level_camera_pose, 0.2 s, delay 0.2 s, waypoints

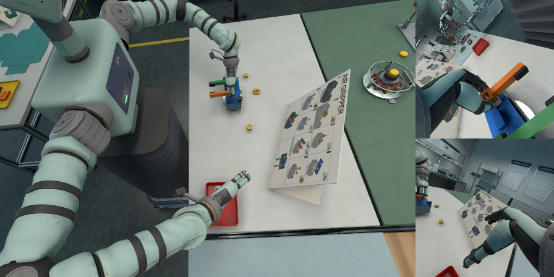R -4 628 173, 13 85 51, 87 -34 35, 81, tips 13 -10 103, 18 89 104, 3 90 105. L 13 741 611, 0 100 0, -5 0 100, 21, tips 13 -23 104, 17 -57 105, 3 -58 105. Base. Camera 1714, -10 88 46, 99 12 0
R499657293513585551587466535081t500500500i500500500m500500500 L503685403500600500495500600021t500500500i500500500m500500500 B500500500

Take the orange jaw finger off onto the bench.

L503678399500600500484499599006t501487496i500511497m500504498 B500499500
